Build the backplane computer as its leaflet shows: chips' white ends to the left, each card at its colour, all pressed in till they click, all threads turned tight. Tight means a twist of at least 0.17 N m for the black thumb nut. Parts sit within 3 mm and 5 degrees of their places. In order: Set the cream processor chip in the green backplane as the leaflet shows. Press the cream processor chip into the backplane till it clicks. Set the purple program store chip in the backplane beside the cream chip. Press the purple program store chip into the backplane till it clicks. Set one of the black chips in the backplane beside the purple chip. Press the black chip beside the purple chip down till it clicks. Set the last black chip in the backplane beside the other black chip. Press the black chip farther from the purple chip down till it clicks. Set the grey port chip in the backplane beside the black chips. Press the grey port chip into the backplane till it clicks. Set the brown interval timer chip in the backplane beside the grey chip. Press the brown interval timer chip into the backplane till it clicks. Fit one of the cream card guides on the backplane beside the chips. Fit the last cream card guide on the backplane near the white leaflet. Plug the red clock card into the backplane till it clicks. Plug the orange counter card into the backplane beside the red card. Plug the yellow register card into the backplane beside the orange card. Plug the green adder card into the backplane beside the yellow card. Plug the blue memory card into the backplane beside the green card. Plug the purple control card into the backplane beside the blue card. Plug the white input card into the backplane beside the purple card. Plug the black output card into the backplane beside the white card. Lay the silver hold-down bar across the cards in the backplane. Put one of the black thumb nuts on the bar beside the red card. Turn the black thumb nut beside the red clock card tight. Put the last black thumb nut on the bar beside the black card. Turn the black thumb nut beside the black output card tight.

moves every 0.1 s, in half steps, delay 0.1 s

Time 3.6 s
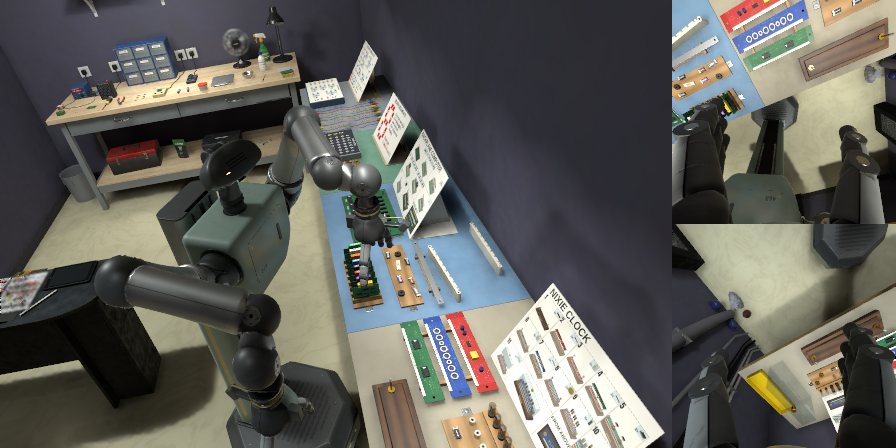C537 R454713370500600501533499594126t500425645i523574647m500574647r477574647e389638409 L505694471500600501466501406126t500576645i523426647m500426647r477426647e465630542

R499456503e506460499 L497458504e498462492
R499460503e505462497 L499460503e501462493
R499458503e505462497 L499460503e500462496
R497458504e504462498 L497460504e500462496
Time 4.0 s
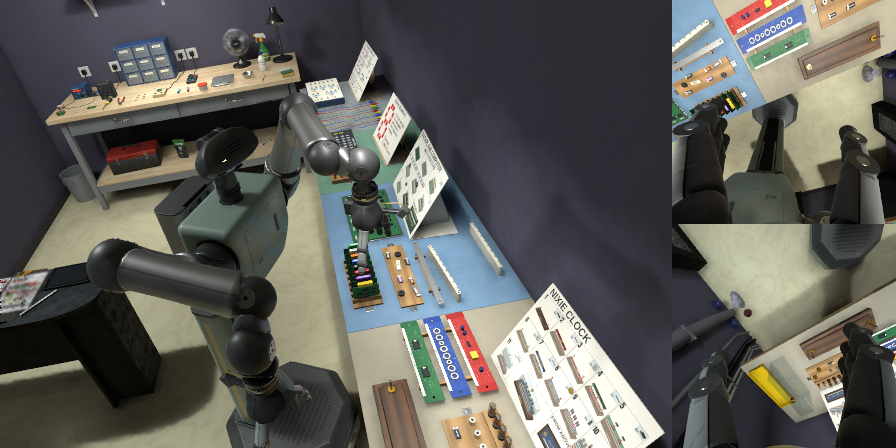C537 R454704370499600501533499594126t500425645i523574647m500574647r477574647e390628410 L505684471500600501466501406126t500576645i523426647m500426647r477426647e464621541

R497458504e504460498 L497460504e502462495
R497456504e505460497 L497458504e501462493
R499458503e505460497 L497458504e501462493
R499458503e506460499 L497458504e499462494
